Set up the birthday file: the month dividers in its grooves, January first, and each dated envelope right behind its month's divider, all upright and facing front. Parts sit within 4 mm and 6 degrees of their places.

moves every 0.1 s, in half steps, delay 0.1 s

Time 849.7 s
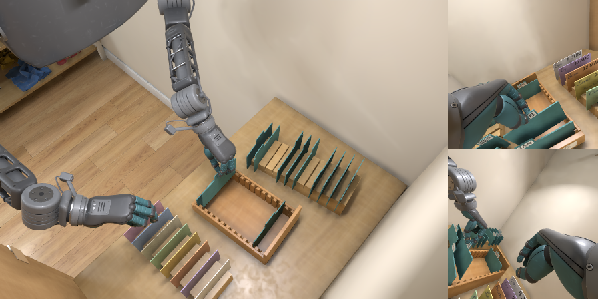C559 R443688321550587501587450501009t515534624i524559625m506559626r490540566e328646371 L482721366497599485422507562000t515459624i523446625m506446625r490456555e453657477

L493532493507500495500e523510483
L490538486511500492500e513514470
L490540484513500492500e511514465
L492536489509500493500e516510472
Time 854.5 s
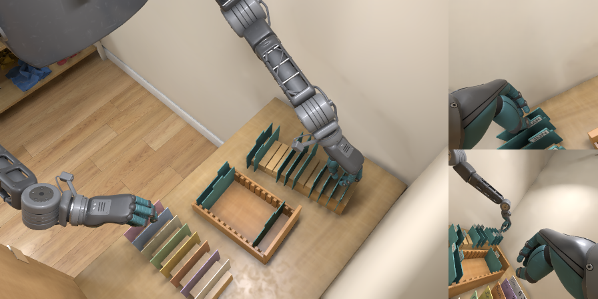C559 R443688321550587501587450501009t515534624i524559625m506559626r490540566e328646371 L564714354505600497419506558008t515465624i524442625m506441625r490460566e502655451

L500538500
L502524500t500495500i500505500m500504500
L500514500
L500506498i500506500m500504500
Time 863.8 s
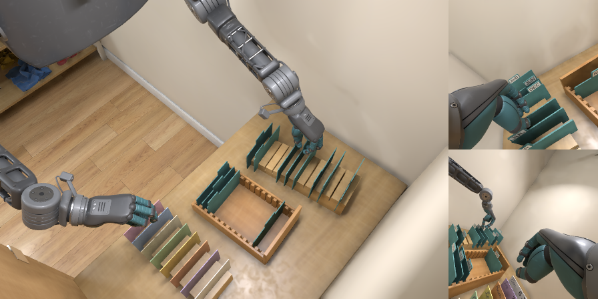C559 R443688321550587501586450501009t515534624i524559625m506559626r490540566e328646371 L549718386502600498419503558009t515465624i524441625m506441625r490460566e476658475

L533482521497498495500e503496509
L515492508e500500502
hold
hold
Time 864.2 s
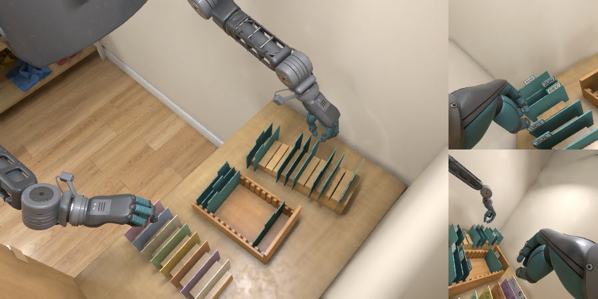C559 R443688321550587501587450501009t515534624i524559625m506559626r490540566e328646371 L555715390505600496418506558009t515465624i524441625m506441625r490460566e477658476

hold
hold
L500512500
L502528500
L500544502
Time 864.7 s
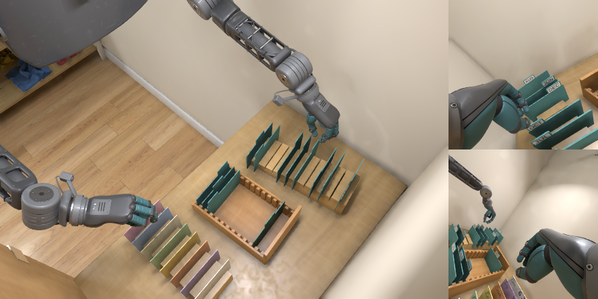C559 R443688321550587501587450501009t515534624i524559625m506559626r490540566e328646371 L555717390505600496418506558009t515465624i524441625m506441625r490460566e476658475

L500550500
L500540500
L500524500t500495500i500505500m500504500
L500510500
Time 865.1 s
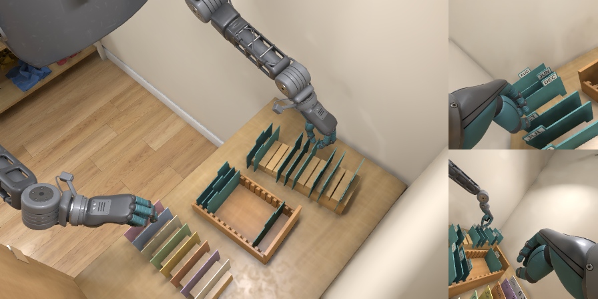C559 R443688321550587501587450501009t515534624i524559625m506559626r490540566e328646371 L555725391505600496418506558008t515465624i524442626m506441625r490460566e476659473

L500506500t500495500i500506500m500504500
Lt500495500i500505500m500504500
Lt501500500i500501500m500504500
Lt500498499i499502499m500502500
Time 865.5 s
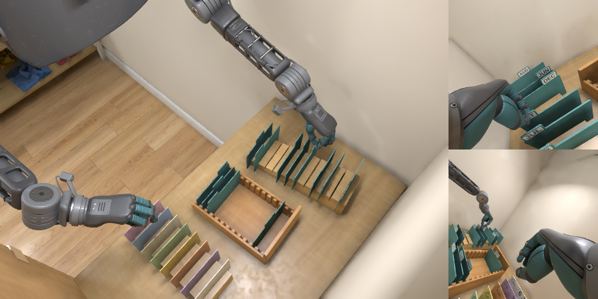C559 R443688321550587501587450501009t515534624i524559625m506559626r490540566e328646371 L555726390505600496418506558000t515461625i524447626m506446625r490460566e476659473

Lt501494498i499504498m500501499r500500499
Lt501488496i499506498m500502498r500500497
Lt501486496i499507498m500503498
L500486500i498507498m500504498r500500497
L500464500t501488496r500500497
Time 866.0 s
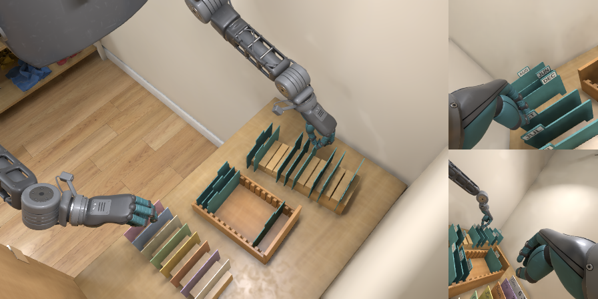C559 R443688321550587501587450501009t515534624i524559625m506559626r490540566e328646371 L555726391505600496418506558000t515460624i525447626m506446625r490460563e476659473

L499436496
L492412489r500500497
L476406472
L459416451502502498500i498507497r500499497
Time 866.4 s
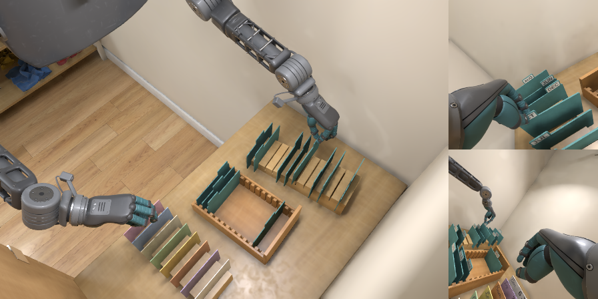C559 R443688321550587501587450501009t515534624i524559625m506559626r490540566e328646371 L555714389505600496418506557000t515459624i524447626m506446625r490460561e476658475

L444434431504504499500
L435452419505504497500
L430468413505504497500r500499498
L425482410503504496500e498512445
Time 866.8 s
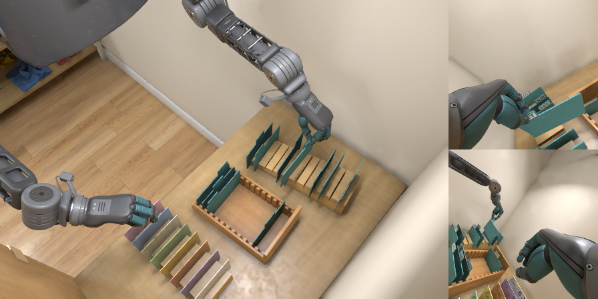C559 R443688321550587501587450501009t515534624i524559625m506559626r490540566e328646371 L543699375507600499420506559000t515459624i524447626m506446625r490459558e472662465

L425492408502504498500e517506452
L428502412505504497500e529504454
L432508415504504499500e530502450
L440510426502504498500e535500457
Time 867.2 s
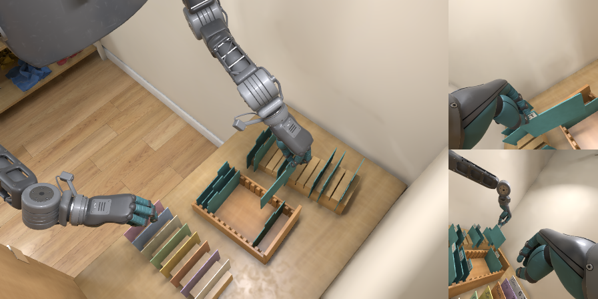C559 R443688321550587501587450501009t515534624i524559625m506559626r490540566e328646371 L527698356509600501422506562000t515459624i524447626m506446625r490458556e477663455

L456510445e533496467
L471510465e524496477
L485508481e512498488
L493504493e505500495
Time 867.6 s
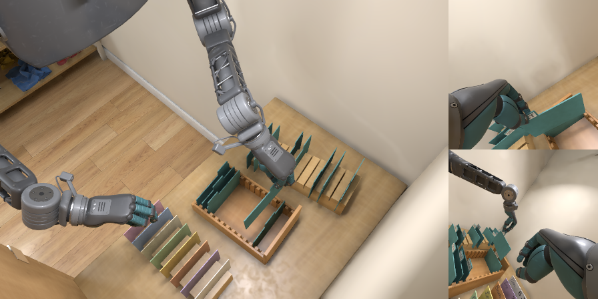C559 R443688321550587501587450501009t515534624i524559625m506559626r490540566e328646371 L519700345509600502422506563000t515459624i524447626m506446625r490458556e482662449

Le502500498
hold
L500500500
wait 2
Li499506498m499505497r500499499
hold
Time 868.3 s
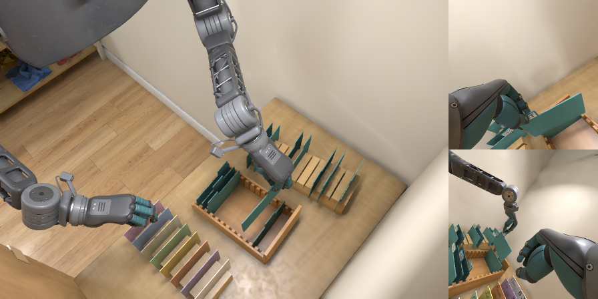C559 R443688321550587501587450501009t515534624i524559625m506559626r490540566e328646371 L518700345509600501423506563000t515459624i524447626m506446625r490458556e482662449

hold
L500508500500496498500
L500516500499490496500
L500520500499488496500e494500497
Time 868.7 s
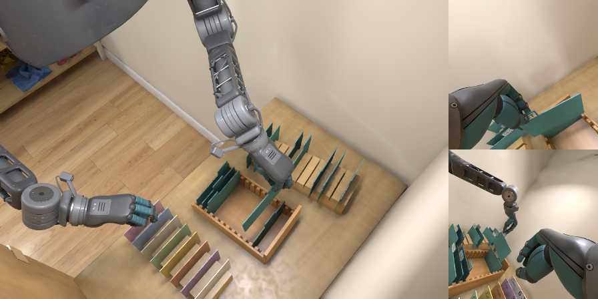C559 R443688321550587501587450501009t515534624i524559625m506559626r490540566e328646371 L519701345510600502421507561000t515459624i525447626m506446625r490457555e481663449

L500522502499490496500e508498501
L502538500e520496503
L502558500e512498502
L502566500
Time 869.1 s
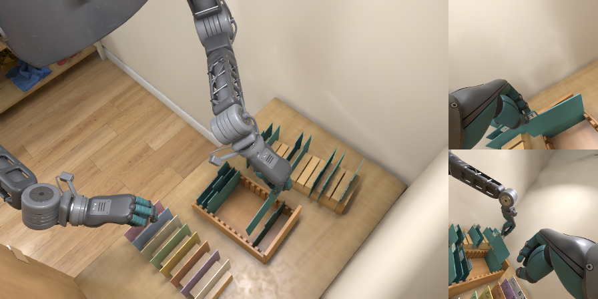C559 R443688321550587501587450501009t515534624i524559625m506559626r490540566e328646371 L519708345512599502418509557000t515459624i525447626m506446625r490457555e483662449

L500564500
L496550497
L496534497
L502532502495500503500
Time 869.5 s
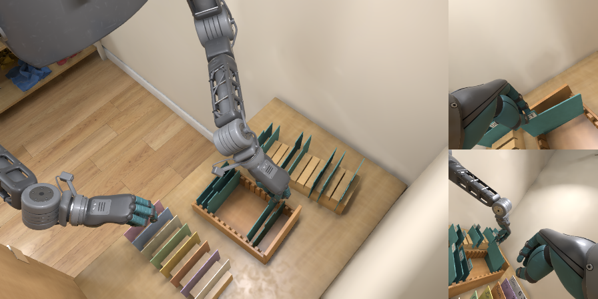C559 R443688321550587501587450501009t515534624i524559625m506559626r490540566e328646371 L518720344512599502418509557000t515459624i525447626m506446625r490457555e482662448

L507538507491500507500
L512544514491500509500
L512546514490500511500
L509540509493500509500
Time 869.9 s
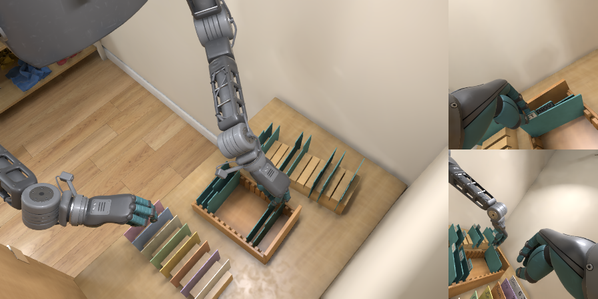C559 R443688321550587501587450501009t515534624i524559625m506559626r490540566e328646371 L520728346507600496418508557000t514459624i525447626m506446625r490457555e482662450

L505530505495500505500
L502516500
hold
hold
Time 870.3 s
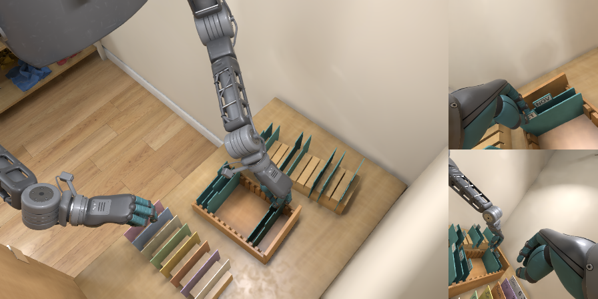C559 R443688321550587501587450501009t515534624i524559625m506559626r490540566e328646371 L520733347504600493418507556000t514460624i524447626m506446625r490457555e482662450

Lt502491497i498505498m500504498
Lt501497499i499502499m500501499
L500498500t500501500i500499500m500499500
Lt500503500i500497500m500497500
Lt500504500i500495500m500495500
Li500496500
Lt500503500i500495500m500499500r500501502
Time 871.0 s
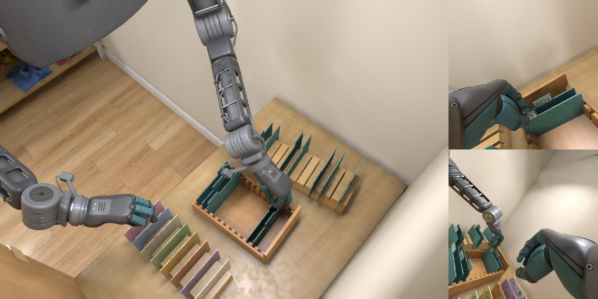C559 R443688321550587501587450501009t515534624i524559625m506559626r490540566e328646371 L520733347504600493418507556005t514463625i524444626m506442625r490457555e482662450

Li500498500r500501505
Lt501501500r500501505
Lm500500501r500501505
L500496500r500501505
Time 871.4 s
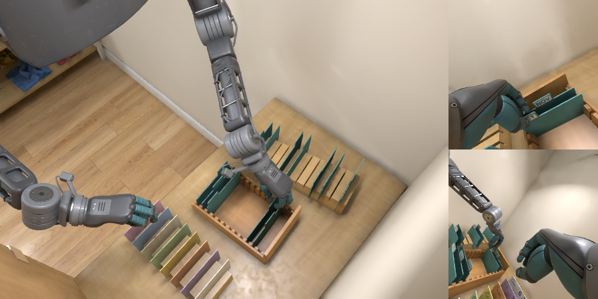C559 R443688321550587501587450501009t515534624i524559625m506559626r490540566e328646371 L520733347504600493418507556009t515465625i524441626m506442625r490458560e482662450

L500480500r500501505
L500460500r500501504
L500446500
L500442500
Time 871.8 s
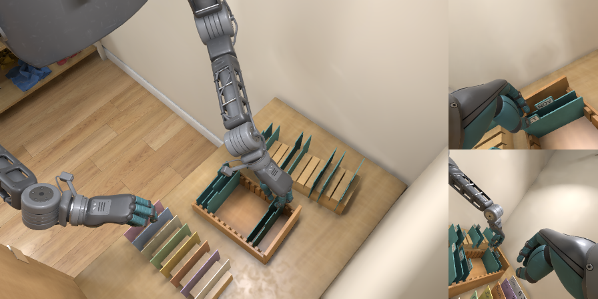C559 R443688321550587501587450501009t515534624i524559625m506559626r490540566e328646371 L520727347504600493418507556009t515465625i524441626m506441626r490460565e482662452

L498460500
hold
hold
hold
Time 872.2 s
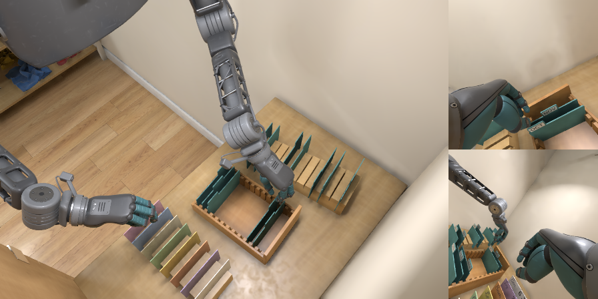C559 R443688321550587501587450501009t515534624i524559625m506559626r490540566e328646371 L520721347504600493418507556009t515465625i524441626m506441626r490460566e483662453

L502500500
L505502507
L515504522502500502500e490500515
L528508545501500506500e482500528
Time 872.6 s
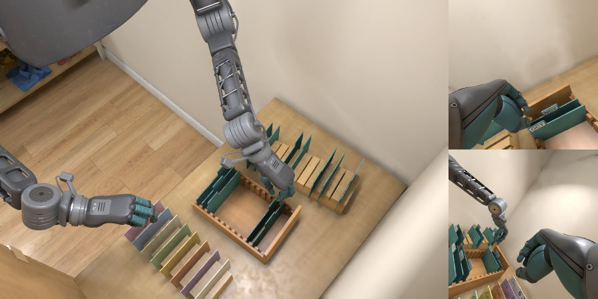C559 R443688321550587501587450501009t515534624i524559625m506559626r490540566e328646371 L522721349504600494418506557009t515465625i524441626m506441626r490460566e482662454

L542510567501500508500e479498543
L559508590503500507500e479496558
L569504608e476492563
L571496616e474488567
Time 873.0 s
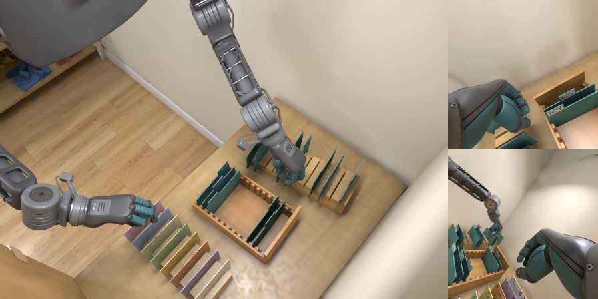C559 R443688321550587501587450501009t515534624i524559625m506559626r490540566e328646371 L533723366499600495417502556009t515465625i524441626m506441626r490460566e478661465

L571490620501502496500e474484567
L568484611501502494500e477484559
L556482596501502492500e483484548
L542482569501500492500e487488534
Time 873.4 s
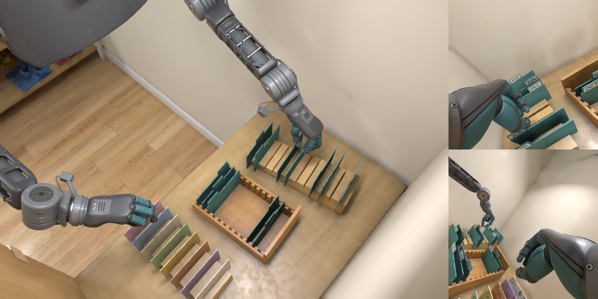C559 R443688321550587501587450501009t515534624i524559625m506559626r490540566e328646371 L546719389503600496418505557009t515465625i524441626m506441626r490460566e473658478

L522488540e491494519
hold
L502500502
hold
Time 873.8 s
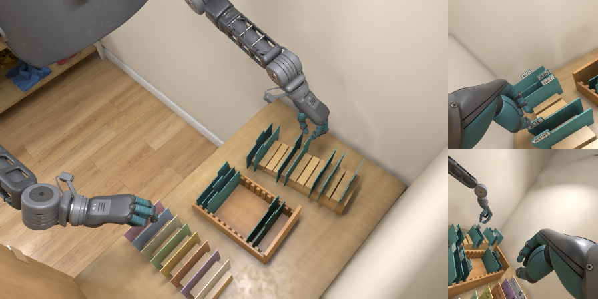C559 R443688321550587501587450501009t515534624i524559625m506559626r490540566e328646371 L550718395505600496418506557009t515465625i524441626m506441626r490460566e472657480

hold
L500510500
L500522500
L500536500
L500542498
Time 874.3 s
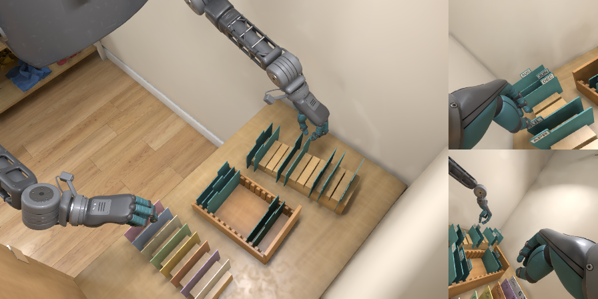C559 R443688321550587501587450501009t515534624i524559625m506559626r490540566e328646371 L550721395505600496418506557009t515465625i524441626m506441626r490460566e472657479

L500534498
L500520500t500494500i500506500m500505500
L500508500
L500504500i499507500m500506500
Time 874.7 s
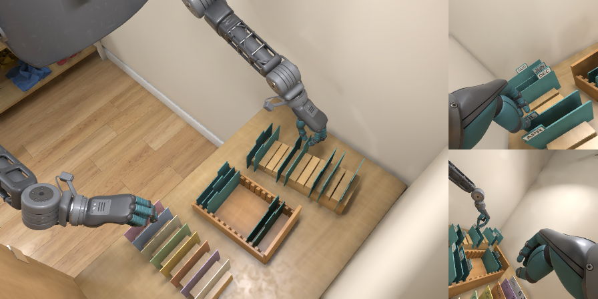C559 R443688321550587501587450501009t515534624i524559625m506559626r490540566e328646371 L550727395505600496418506557005t515463625i524443626m506443626r490460566e472658478

Li499503499m500501499
Lt501495498i499503498m500502498r500500499
Lt501490496i499504498m500503498r500500497
Lt501488495i499506498m500505498
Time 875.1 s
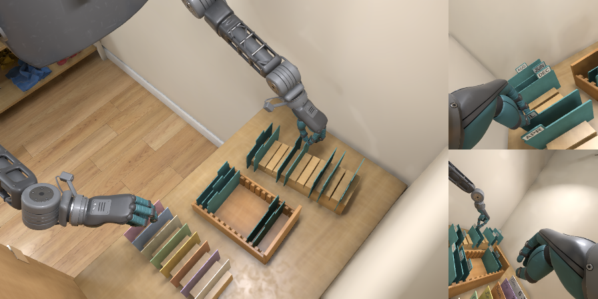C559 R443688321550587501587450501009t515534624i524559625m506559626r490540566e328646371 L550727395505600496418506557000t515461625i524446626m506446625r490460565e472658477

L500496500t501489496r500500497
L500476500r500500497
L500450500
L495424493r500500497
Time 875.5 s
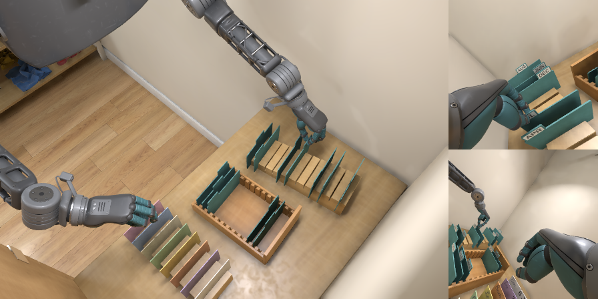C559 R443688321550587501587450501009t515534624i524559625m506559626r490540566e328646371 L550724395505600496418506557000t515460624i524447626m506446625r490460561e472658479

L482408483
L461410466502502500500r500499497
L443422451502502498500
L427440434503504496500
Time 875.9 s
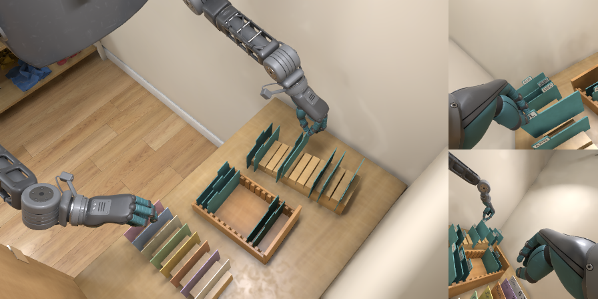C559 R443688321550587501587450501009t515534624i524559625m506559626r490540566e328646371 L544706390505600497419506558000t515460624i524447626m506446625r490459558e469658478

L420458427505504497500r500499498
L417474423505504497500e475516450
L415486420504504499500e496512459
L415496420504504499500r499499499e516510464
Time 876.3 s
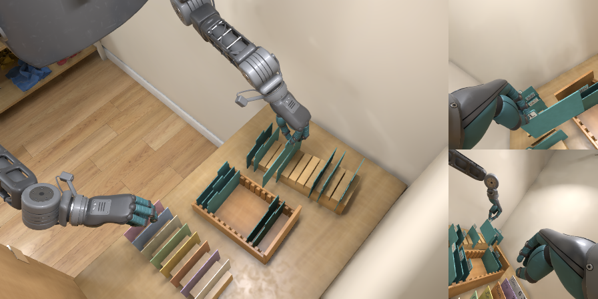C559 R443688321550587501587450501009t515534624i524559625m506559626r490540566e328646371 L528698375508600499420507560000t515460624i524447626m506446625r490458556e465661469

L415502422503504496500e520510463
L423506432502504498500e526508463
L436510444502504498500e531504468
L457510461e530502476
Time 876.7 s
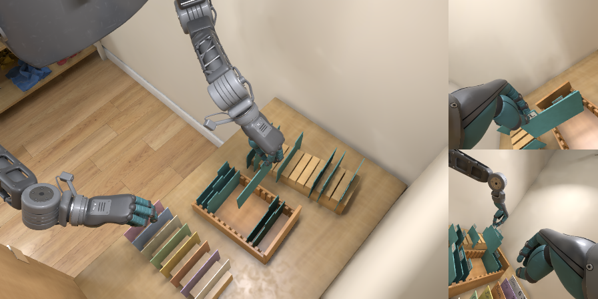C559 R443688321550587501587450501009t515534624i524559625m506559626r490540566e328646371 L511699359509600501422506562000t515460624i524447626m506446625r489457555e470663462

L473510476e519502485
L487506490e509500493
hold
hold
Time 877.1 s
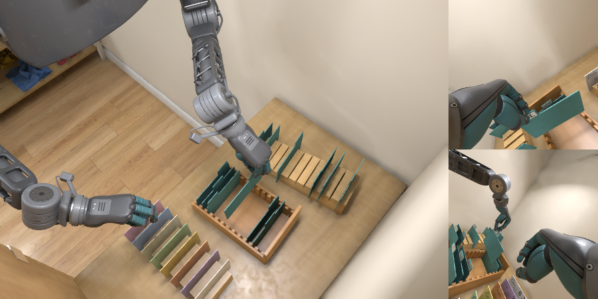C559 R443688321550587501587450501009t515534624i524559625m506559626r490540566e328645371 L506701355510600502422506563000t515460624i524447626m506446625r489457555e472663459

hold
hold
hold
hold
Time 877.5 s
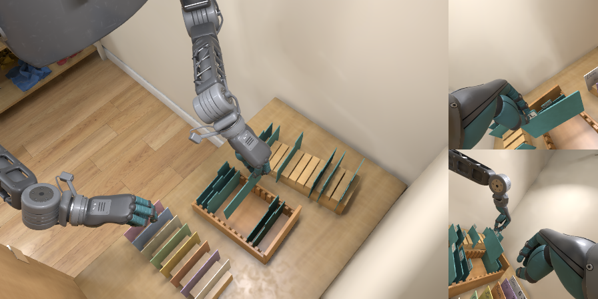C559 R443688321550587501587450501009t515534624i524559625m506559626r490540566e328646371 L506701355509600502423506563000t515460624i524447626m506446625r489457555e472663460

L500508500498498498500
L502516500497496495500
L500520500497496495500
L500520500497498495500
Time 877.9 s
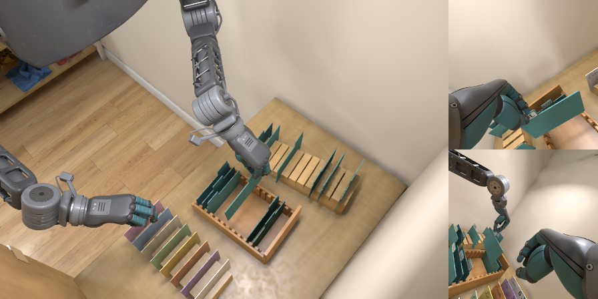C559 R443688321550587501587450501009t515534624i524559625m506559626r490540566e328646371 L507703355512599500421509561000t515460624i524447626m506446625r489457555e471663460

L500536500
L502556500500500498500
L502566500
L500564498
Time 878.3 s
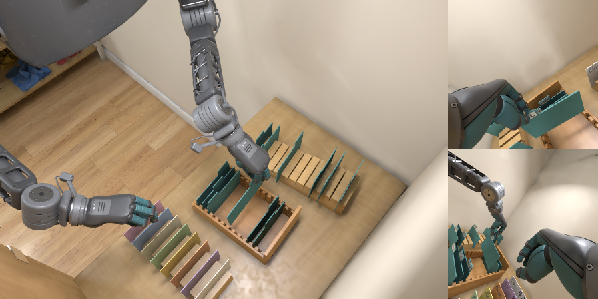C559 R443688321550587501587450501009t515534624i524559625m506559626r490540566e328646371 L507713355513599500422510561000t515460624i524447626m506446625r489457555e470663460

L498550498
L498534498
L502530502495500503500
L507538509491498507500e510498512
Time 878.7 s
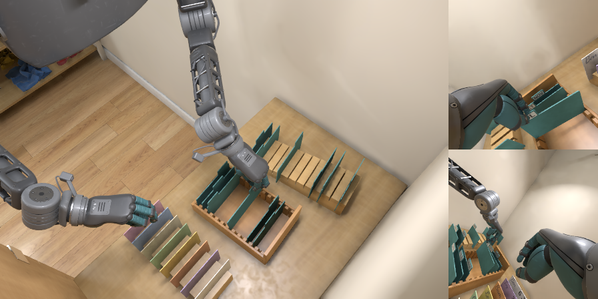C559 R443688321550587501587450501009t515534624i524559625m506559626r490540566e328646371 L506722355512599499421510561000t515460624i524447626m506446625r489457555e470663460

L512546514491500509500
L512546512490500511500
L509540509493500509500
L503530507495500505500
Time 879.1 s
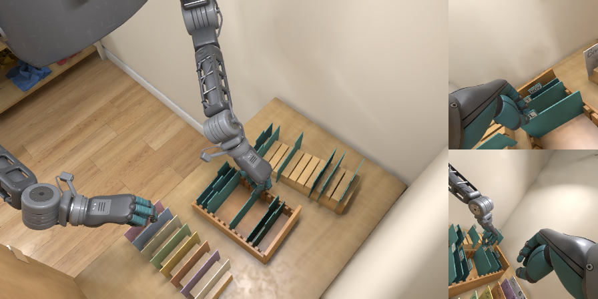C559 R443688321550587501587450501009t515534624i524559625m506559626r490540566e328646371 L508731357506600493421509560000t515460624i524447626m506446625r489457555e472662462

L502516502
L502506500
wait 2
Lt501495499i499503499m500502499
Lt500499500i500499500m500501500
Lt500502500i500498500m500498500
Lt500504500i500495500m500495500
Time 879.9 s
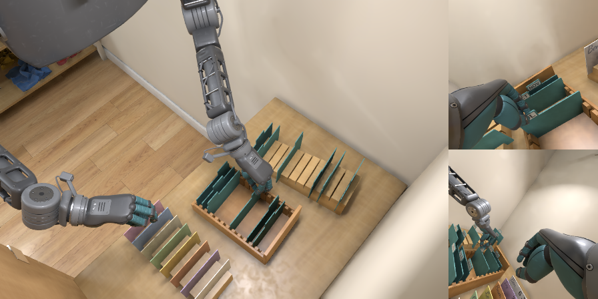C559 R443688321550587501587450501009t515534624i524559625m506559626r490540566e328646371 L508733357505600492421509560000t515461625i524446626m506446625r489457555e472662462

hold
hold
Li500497500r500501503
Li500499500r501502506
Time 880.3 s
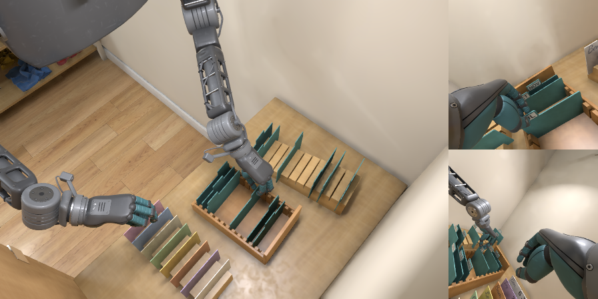C559 R443688321550587501587450501009t515534624i524559625m506559626r490540566e328646371 L509733357505600492421509560008t515465625i524442626m506441625r489457555e472662462

L498498500r501503507
Lr501502506
L500488500r500500505
L500470500
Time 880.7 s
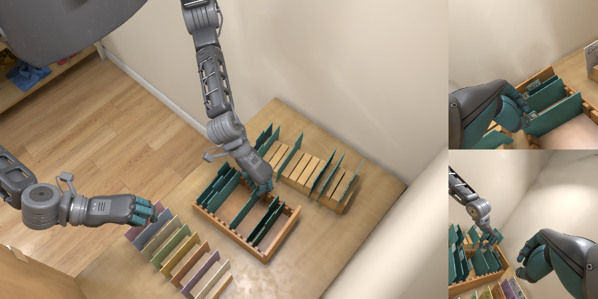C559 R443688321550587501587450501009t515534624i524559625m506559626r490540566e328646371 L508733357505600492421509560008t515465624i524441626m506441625r490460563e472662462

L500452500
L500442502r500500501
L500450502
L500474500
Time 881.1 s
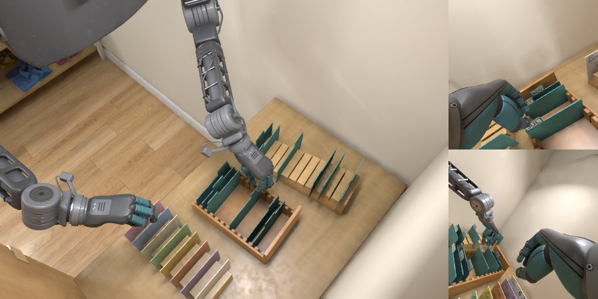C559 R443688321550587501587450501009t515534624i524559625m506559626r490540566e328646371 L508723357505600492420509560008t515465624i524441626m506441625r490459566e472662465

hold
L500500500
hold
L502500502
L511504510502500502500
